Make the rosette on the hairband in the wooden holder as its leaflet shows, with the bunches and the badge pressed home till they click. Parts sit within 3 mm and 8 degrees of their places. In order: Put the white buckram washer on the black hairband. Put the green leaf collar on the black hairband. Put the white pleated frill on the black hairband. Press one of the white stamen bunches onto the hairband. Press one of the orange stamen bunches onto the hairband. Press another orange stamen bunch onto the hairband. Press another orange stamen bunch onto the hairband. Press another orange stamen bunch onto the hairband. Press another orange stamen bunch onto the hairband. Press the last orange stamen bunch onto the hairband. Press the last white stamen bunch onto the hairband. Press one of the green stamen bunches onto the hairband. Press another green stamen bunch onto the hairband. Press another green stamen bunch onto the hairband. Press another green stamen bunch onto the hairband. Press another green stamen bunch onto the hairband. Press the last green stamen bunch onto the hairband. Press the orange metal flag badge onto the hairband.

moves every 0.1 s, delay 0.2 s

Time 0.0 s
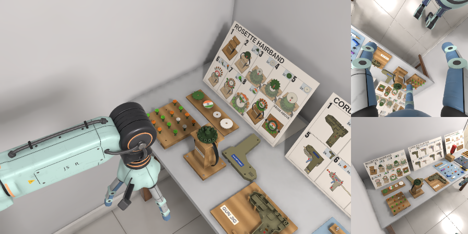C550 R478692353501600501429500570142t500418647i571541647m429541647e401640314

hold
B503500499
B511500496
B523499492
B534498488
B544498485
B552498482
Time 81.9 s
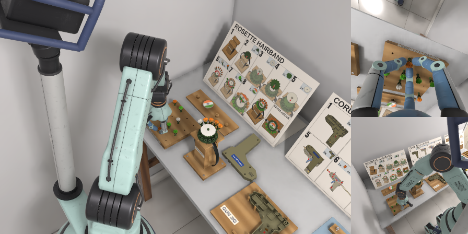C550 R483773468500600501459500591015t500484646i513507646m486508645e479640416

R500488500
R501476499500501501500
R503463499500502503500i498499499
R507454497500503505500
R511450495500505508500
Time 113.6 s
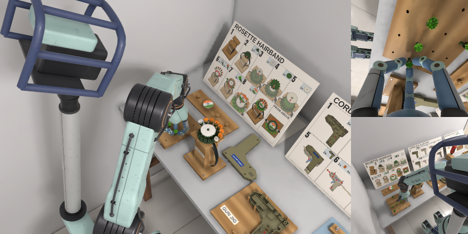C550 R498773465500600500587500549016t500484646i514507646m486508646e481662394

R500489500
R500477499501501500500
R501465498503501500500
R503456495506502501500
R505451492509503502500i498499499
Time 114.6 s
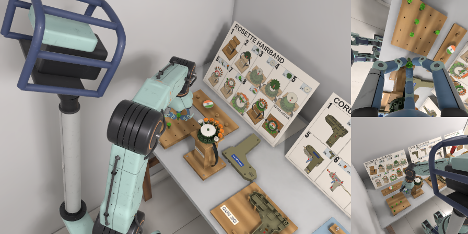C550 R502739458497598521590494542015t500485646i513507646m486508646e473652365

R524477461511504503500
R525484458511504503500
R527490456511503503500
R528495456511503504500
R529499457510504504500
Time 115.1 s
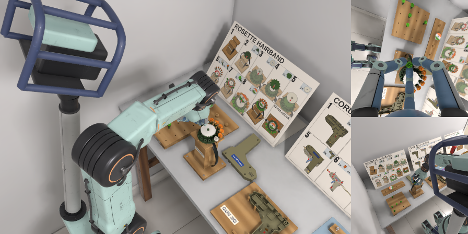C550 R515725437494590543594490534015t500485646i513507646m486508646e456650351

R526506465508503503500
R519515480504501502500
R511518493501501501500
R504515502
R499510504
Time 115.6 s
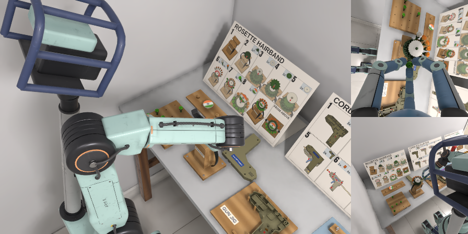C550 R528728420491582557596491528015t500485646i513507646m486508646e454650360

R499505503
hold
hold
hold
R500501501
hold
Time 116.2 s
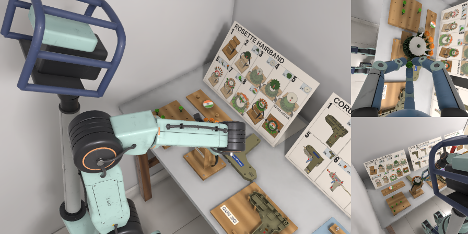C550 R528731421492582557596491527015t500485646i513507646m486508646e455650360

R500500500
hold
Ri499498499
hold
R499501500502501498500
R497502501504503496500i498499500
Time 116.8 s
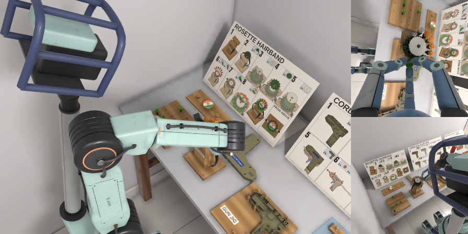C550 R528731421492582557596491527015t500484646i514507646m487508646e456650360

R496503502505504496500
R497505504i498500499
R499505504
R500503502m501498500
hold
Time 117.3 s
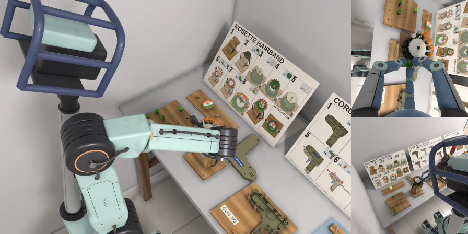C550 R527733423498579561596485523015t500484646i513507646m487508646e452650359

hold
Rm502499499
Rt500505498i494496497m506497496
R500502501t500511495i488492493m513493492
R500504503t500515492i482489488m518489488
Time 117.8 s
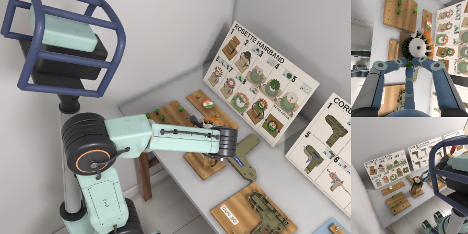C550 R527734423498579561596485523014t500485646i513507645m487507646e452650359

R499507505t500515492i481490488
R499507505t500515492m518489489
R499507504t500515492i481489488m518489488
R500505503t500517491i479488486m520488486
R500501500
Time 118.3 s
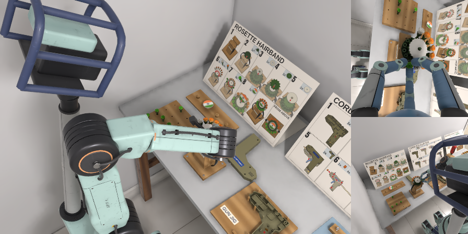C550 R527735424498579561596484523011t500487645i512506644m489507644e454650358

R500499499m520487487
hold
hold
Rt500513493i484491490m516490490
R500499499t500504498i494497497m506497497
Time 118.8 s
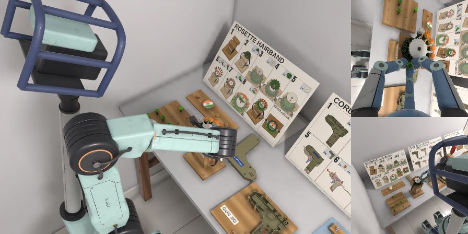C550 R527735424498579561596485523011t500487645i512506644m488507645e453650359

R500498499500500499500t500499500i501500500m499501500
R500497498t500497500i503501500m497502500
R500493494t500497500i502501500
R499486492
R492478496497501501500t500498500i501501500m498501500
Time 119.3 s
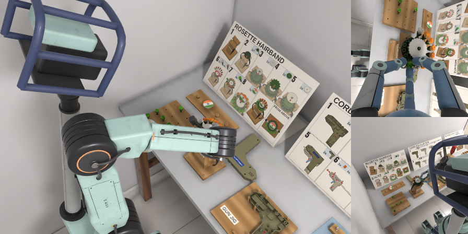C550 R527734423499579561596484523017t500484645i515507645m486508645e452650358

R483475505494501501500t500497501i502502501m497501501
R476484522491502501500t500497501i503502501m497501501
R473496537489503502500t500497501i503502501m497501501
R473504544488503502500i502502501m498501501
R473508547488503501500
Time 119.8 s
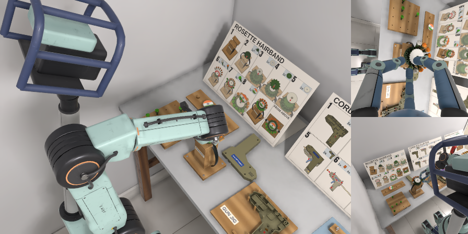C550 R517725430499586550597489521023t500480646i517509646m483510646e449651349

R473511548488504501500
R474514546488504501500
R475519545488504501500
R476524543488504501500
R478531540488504501500
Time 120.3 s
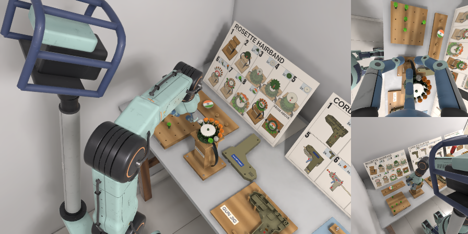C550 R503732455500596528599495516026t500479646i518511646m482510646e470651359

R481536534488504501500
R485542527488504501500
R489545521489503500500
R492545514492503500500
R496539507496502500500
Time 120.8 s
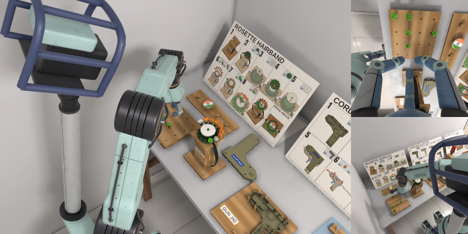C550 R493753472500600504600499509026t500479646i518511646m482510646e478659389

R498529502498501500500
R500519501
R500509500
R500503499
R500501499
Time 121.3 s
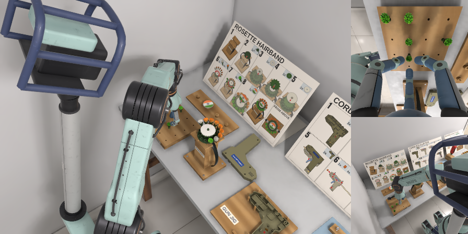C550 R492767474500600500600500507026t500479646i518511646m482510646e479663398

R500501500
hold
hold
hold
R500507500
R499514500
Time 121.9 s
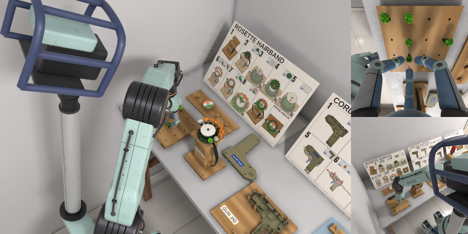C550 R492768474500600500600500507026t500479646i518511646m482510646e479663398

R499514500
R500508500
R500504500
hold
R500500500
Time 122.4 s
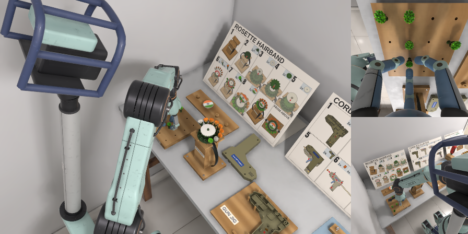C550 R492773474500600500600500507026t500479646i518511646m482510646e480665400

hold
Rt500504500i496498500m504498500
hold
Rt500504500i496497500
Rt500501499i498499499m502499499
Rt500502499i497498498m503498498
Rt500501500i498499500m501499500
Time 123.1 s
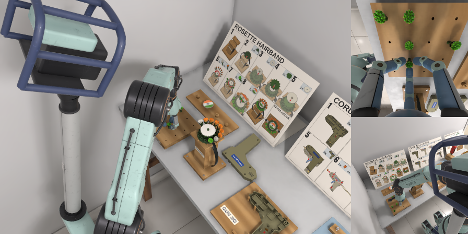C550 R492773474500600500600500507018t500483646i514508646m485508646e480665400

R500499500t500502500i497498499m502499499
R500493500
R500484500m503499499
R501472498502500500500
R502462495505502499500
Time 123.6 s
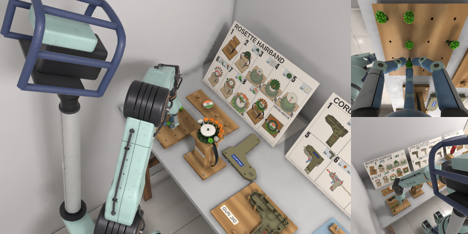C550 R492770474500600500600500507015t500484646i513507646m486508646e480664399

R505455489508503497500t500502499
R507455483510504497500i498499499
R511457476511505497500
R515462470511505497500m502498499
R517469465511505497500
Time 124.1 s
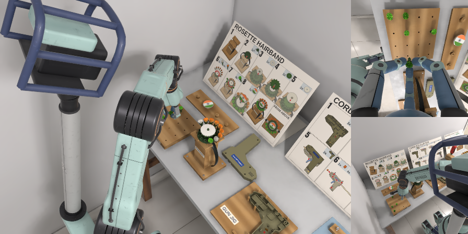C550 R495747467505599516600495501015t500484646i513507646m487508646e476654377

R519474461512505497500
R520480459512504497500
R521484457512504498500
R522487455512505498500
R522489455511505498500
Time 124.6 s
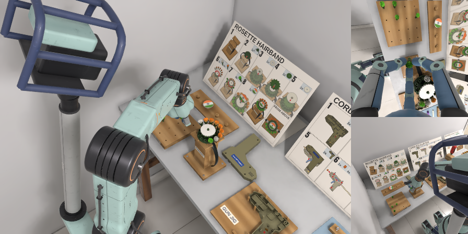C550 R506733445512592538599491490015t500484646i513507646m486507646e463651346

R523491456510504498500
R523493458510504499500
R521498468507503499500
R518503479503501499500
R511507492
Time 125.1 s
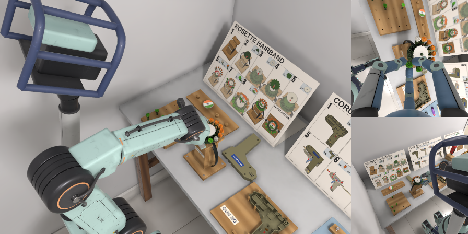C550 R518728423518582554598491481015t500484646i513507646m486507646e438653342

R505508501
R501506503
hold
hold
R500500500
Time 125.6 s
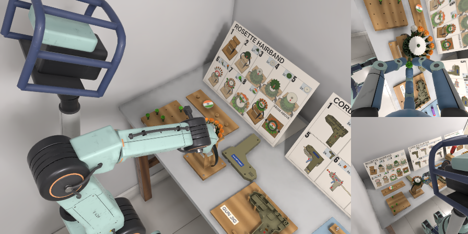C550 R521731422518582554598491481015t500484646i513507646m486507646e439653345

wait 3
R500502503
R501503505
R501505505
R501506505
R501504503
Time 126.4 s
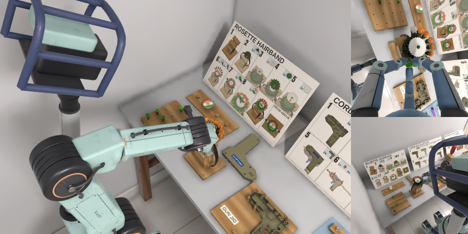C550 R522732424518582554598491481015t500484646i513507646m486507646e441652345

hold
R500500500
hold
Rt500503499i496498498m504499498
R500501501t500507497i490495495m510496495
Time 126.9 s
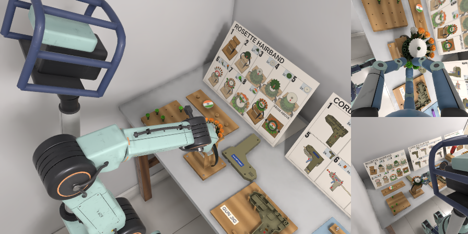C550 R522733424518582554598491481015t500484646i513507646m486507646e442652346

R500503502t500512494i485492491m516492491
R501506504t500513494i484491490m516491491
R502507505t500512494
R501507504t500512494i484491490m516490490
R502507505t500514493i482490489m518489489
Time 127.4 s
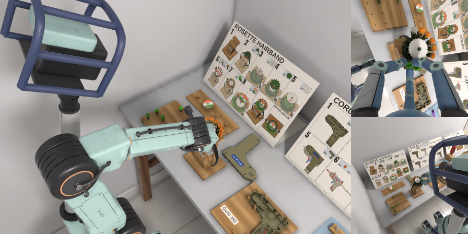C550 R522735425518582554598491481011t500486645i511507644m488507645e444652346

R501503503t500516491i480489487m520487486
R500500500t500517491i479488486m521487486
R500500500
Ri479487486
hold
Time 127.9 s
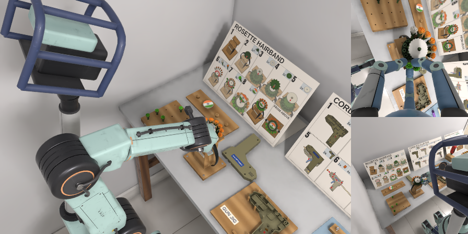C550 R522735425518582554598491481011t500486645i511507644m488507645e444652346

hold
R500500500t500509496i489493494m511493494
R499499499t500501500i499500500m501500500
Rt500498500i502501500m498501500
R500498499t500497500i503502500m497502500
R499493496i502501499
R496487493
R487482498498500501500t500499500i501501500
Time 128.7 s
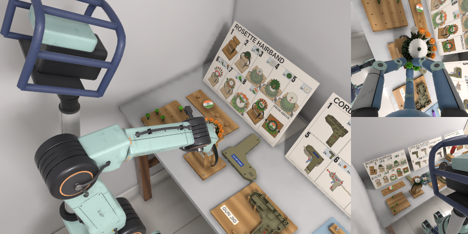C550 R522734425518582554598491481017t500483646i513508645m486509645e442652346

R478482507496501503500t500498500i503501501m498501500
R475493522493502504500t500497501i504502502m498501501
R475507536490503505500m497501501
R477514545490504505500t500498501
R478518545490504505500
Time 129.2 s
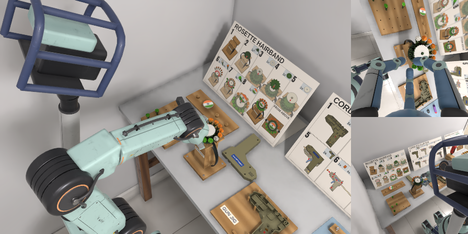C550 R512728430516587547598493480023t500480646i516510646m483510646e451652337

R478520544490504505500
R479521543490504505500i501500500
R480523544489503505500
R480524543489503505500
R480525542490504505500
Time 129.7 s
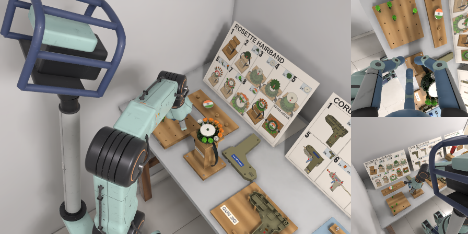C550 R500739454510596527596498473026t500479647i518510646m482510646e472652361

R481526541490504505500
R482529539490504505500
R483532537491504504500
R487532528494502503500
R491531519496501502500
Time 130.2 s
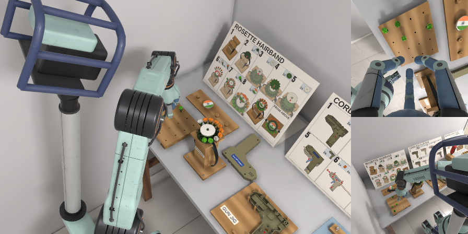C550 R489754476502600505594500467026t500479647i518510646m482510646e477661395

R496524510
R499516503
R500508499
R500503499
R500501501
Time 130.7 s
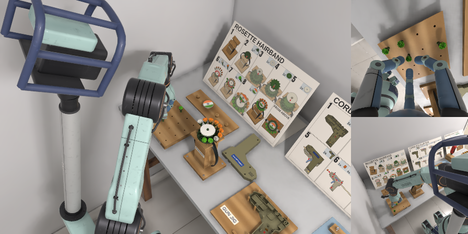C550 R486767483500600500594500465026t500479647i518510646m482510646e478667405

hold
R500500500
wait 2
R500507499
R500514499
R500513499
